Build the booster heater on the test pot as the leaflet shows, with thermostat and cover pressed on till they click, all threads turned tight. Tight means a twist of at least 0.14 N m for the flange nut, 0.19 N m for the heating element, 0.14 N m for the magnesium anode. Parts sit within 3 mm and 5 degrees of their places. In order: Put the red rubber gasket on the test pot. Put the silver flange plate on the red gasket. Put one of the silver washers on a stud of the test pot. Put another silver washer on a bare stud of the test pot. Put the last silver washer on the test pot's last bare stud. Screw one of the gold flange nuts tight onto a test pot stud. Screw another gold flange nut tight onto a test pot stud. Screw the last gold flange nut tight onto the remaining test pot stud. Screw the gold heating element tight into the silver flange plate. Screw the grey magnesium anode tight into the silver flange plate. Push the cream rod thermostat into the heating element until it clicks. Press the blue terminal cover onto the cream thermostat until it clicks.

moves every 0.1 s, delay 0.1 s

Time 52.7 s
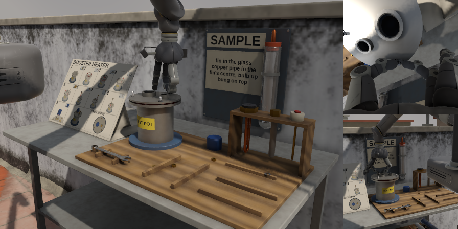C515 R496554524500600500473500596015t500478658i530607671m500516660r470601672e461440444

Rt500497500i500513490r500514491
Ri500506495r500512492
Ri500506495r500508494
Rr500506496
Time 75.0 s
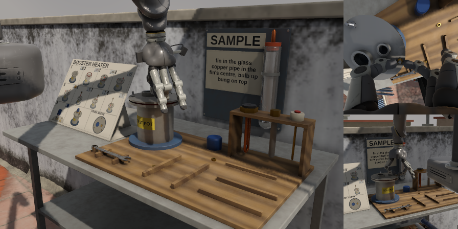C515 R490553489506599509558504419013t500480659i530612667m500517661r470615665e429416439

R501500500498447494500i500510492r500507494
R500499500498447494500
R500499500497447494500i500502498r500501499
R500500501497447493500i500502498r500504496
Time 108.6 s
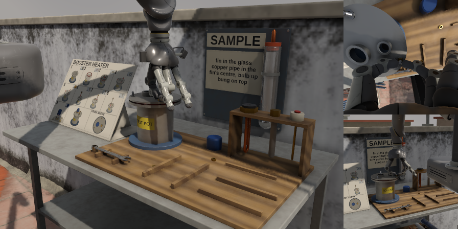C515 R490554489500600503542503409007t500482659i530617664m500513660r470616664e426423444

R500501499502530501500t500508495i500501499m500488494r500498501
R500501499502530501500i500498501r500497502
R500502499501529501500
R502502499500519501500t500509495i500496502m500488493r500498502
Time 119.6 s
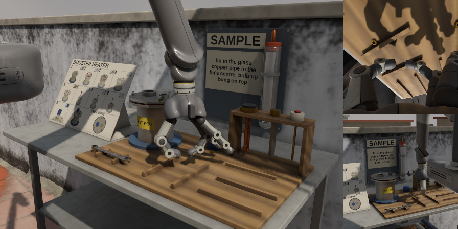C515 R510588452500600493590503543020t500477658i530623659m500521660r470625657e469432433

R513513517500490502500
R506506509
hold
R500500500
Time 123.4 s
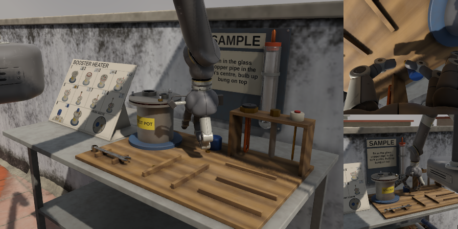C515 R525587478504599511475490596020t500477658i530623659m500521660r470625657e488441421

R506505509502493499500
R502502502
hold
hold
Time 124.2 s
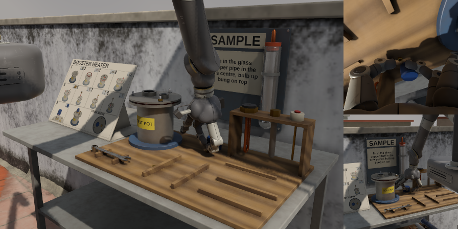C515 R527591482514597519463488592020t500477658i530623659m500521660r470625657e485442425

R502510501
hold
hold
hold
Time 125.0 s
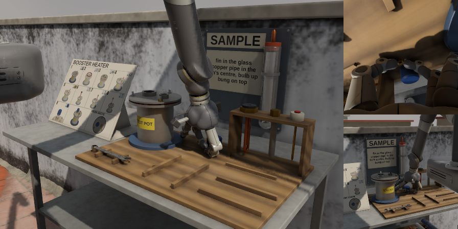C515 R528594482518596521462487591011t500482658i530622660m500516660r470625657e484443427

Rm500495500
Rt500503500m500495500
Rt500500499m500498499
Rt500503498i500500499m500494496r500496504
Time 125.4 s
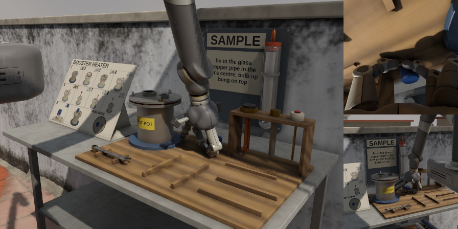C515 R528594482518596521462487591007t500483658i530622660m500513661r470625657e484443427

Rt500505496i500496503m500490493r500493506
Rt500506496i500493505m500489493r500493506
Rt500508496i500494505m500488494r500492506
Ri500496503r500492506
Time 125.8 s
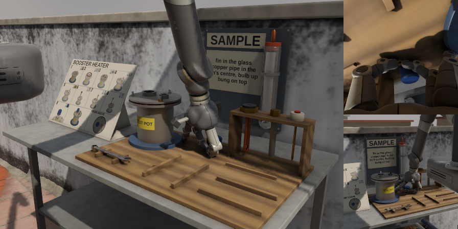C515 R528594482518596521462487591007t500482658i530611668m500513660r470617663e485443427

Ri500498501r500492506
Ri500498501r500492505
Ri500498501r500492505
R500491500i500495503r500492505
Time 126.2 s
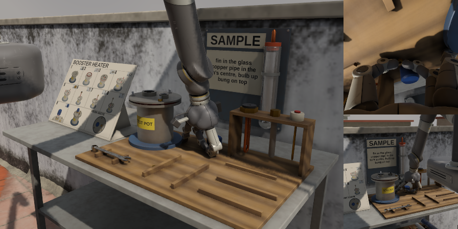C515 R528594482518596521462487591007t500483658i530608670m500513660r470607670e484443427

R501476499i500495503r500492504
R503458498
R504445497i500497502
R504439498i500497501r500496502
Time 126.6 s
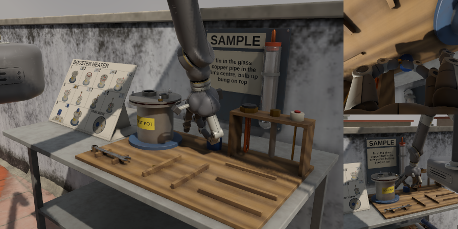C515 R529577481518596521462487591007t500483658i530603673m500513660r470599674e482430420

R502437501
R500437504
R496437508i500496502r500498501
R490441516499497500500e477473489
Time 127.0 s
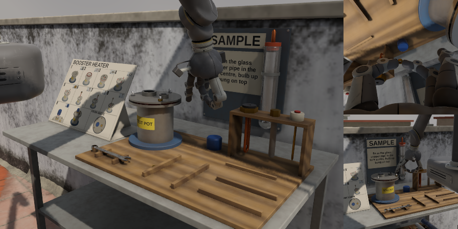C515 R529550483518596522462487591007t500483658i530600674m500513660r470595676e474414410

R483447526499492500500e479481495
R475461537498486500500
R469481544497482499500
R464500548498480499500
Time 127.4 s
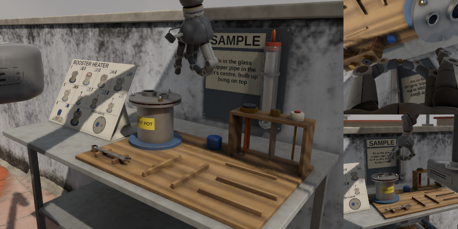C515 R518533497515596522444490582007t500483658i530597676m500513660r470595676e467410412

R462515547498480499500
R463524544498480499500
R465529541499481499500
R471527532500485499500
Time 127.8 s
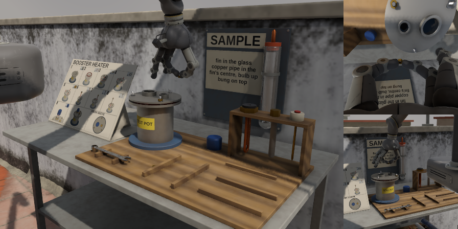C515 R502542517510597523422493562007t500483658i530597676m500513660r470595676e468420424

R480522520501490499500
R489514510501495499500
R496506503
hold
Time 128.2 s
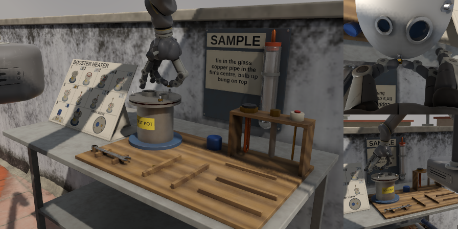C515 R496549523509597524416494554007t500483658i530597676m500513660r470595676e467425429

hold
hold
hold
R502502500
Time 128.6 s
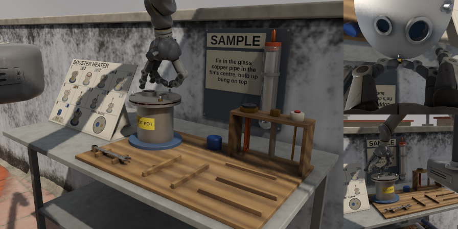C515 R496549523509597524416494554007t500483658i530597676m500513660r470595676e467425429

R503504500501500501500
R503505500
R501505500
R499503500
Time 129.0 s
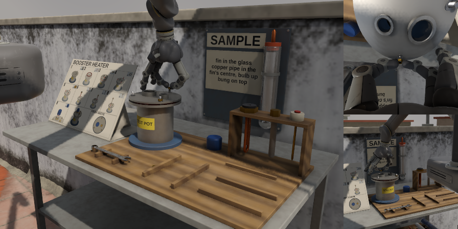C515 R497551523508597525416493554006t500483658i530597676m500513660r470595677e469426429

R500502499
hold
hold
hold
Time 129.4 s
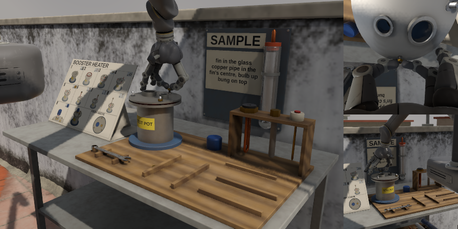C515 R497551523508597525416493554005t500483658i530597676m500512660r470595677e469426429

R500502500
R500505500
hold
hold
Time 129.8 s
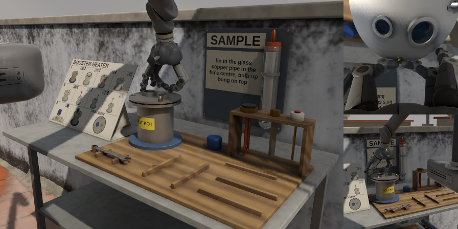C515 R497552523508597525416493554005t500484658i530597676m500512660r470595677e469427430

hold
R501501500499522506500t500513492i500502499m500480487r500504498
R501501501498545511500t500520487m500470478
R501501502497553512500t500522485i500500499m500466473r500502499
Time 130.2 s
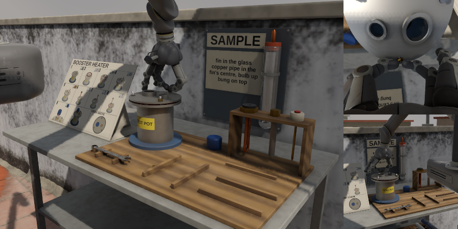C515 R497552523507598521440488579005t500484658i530598675m500513661r470597675e466428433

R501501502496554511500i500499500m500465472r500499500
R502501502496554510500t500522484i500498501r500498501
R502501501495554509500i500498501r500498501
R502502501494554507500m500465471
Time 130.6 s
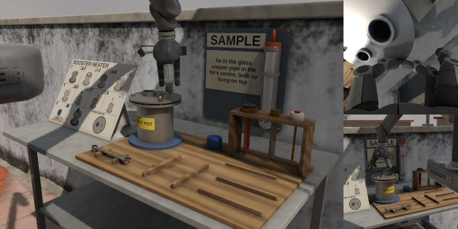C515 R497552524504600509520490598005t500484658i530596676m500513661r470596676e459432440

R502502501494554506500
R502502500493554504500
R502502500492554503500
R502502500494553500500
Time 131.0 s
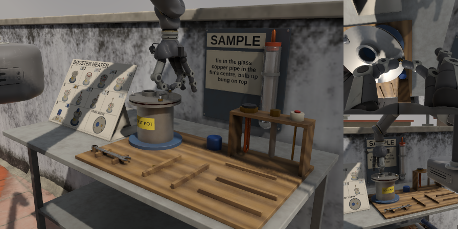C515 R497552524499600497586503551005t500484659i530595676m500512661r470595676e454441448

R501502499495552497500
R501502499496553495500
R501502499496554495500
R501502499496554494500
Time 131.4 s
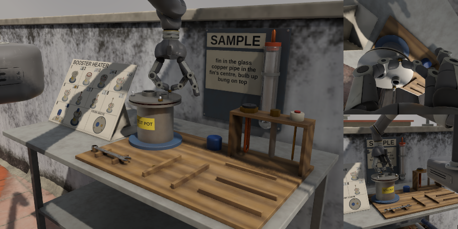C515 R497552523499600491596498472005t500484659i530595676m500512661r470595676e449447452

R500502499495553493500
R500502499494553493500
R500502499494551493500
R500502499496533495500
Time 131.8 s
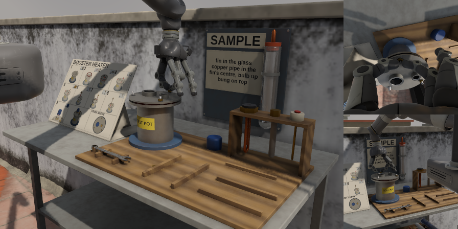C515 R497552523499599484545486412005t500484658i530595676m500512662r470595676e445454456

R501501499499512498500
hold
hold
R501501498499498500500t500513492m500478485
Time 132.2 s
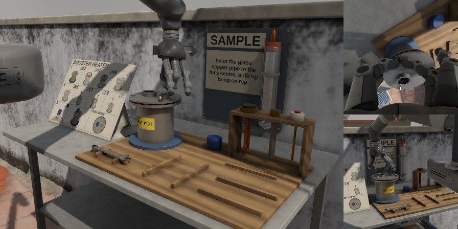C515 R497552523499599484535485408005t500484658i530595676m500513662r470595676e445455457

R501501498500494500500t500501499m500497499
R501501499502476503500t500499500m500501500
R501502499504456506500t500497500m500503500
R501501499505448507500t500496500m500505500
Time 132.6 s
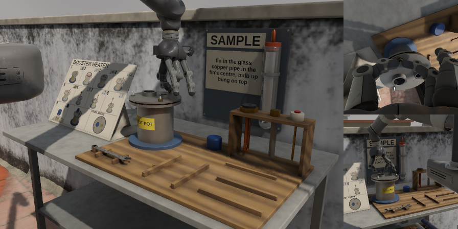C515 R497553523500599486566490426007t500483658i530595676m500513661r470595676e446452455

R501500499505446507500t500496500
R501499500504446506500t500497500m500503500
R500499501504446505500t500498500
R499500501504448505500t500501500i500512494r500512494
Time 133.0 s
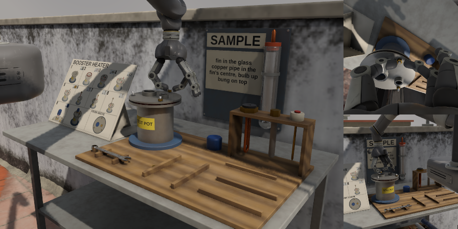C515 R498553523499600492600501499015t500479658i530595676m500517662r470595676e450445451

R500499500504449505500i500517491m500500499r500519489
R500500500504449504500t500502500i500519488m500499499r500522486
R500500501504449504500i500515489m500499499r500515489
R499500500504449504500i500513490r500510492
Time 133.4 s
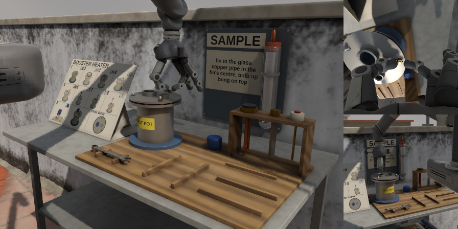C515 R497553524497600497570504571013t500481658i530615664m500517661r470618663e457442447

R500500500504449503500r500506495
R500499500504450503500i500505496
R500499499504451503500r500502498
R500500499504451503500r500501499
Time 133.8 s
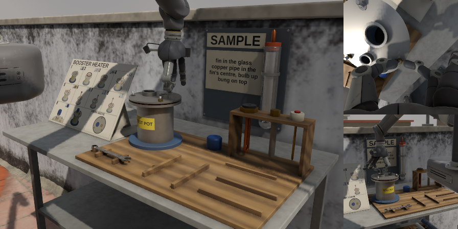C515 R497553524494600500500500600013t500481658i530624657m500517661r470624658e464441443

R500500499505451503500
R500500500505452504500
R500500500505453504500
R500501500506454503500
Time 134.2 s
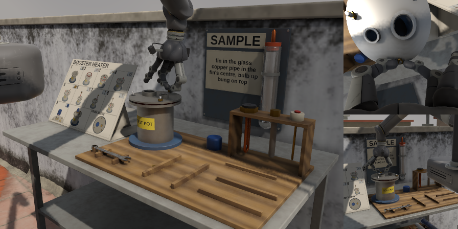C515 R497553524488599501432492573013t500481658i530624657m500517660r470625657e470444440

R500500499506454503500
R500500498506454504500e518512492
R500500499505468503500
R501500500502488501500
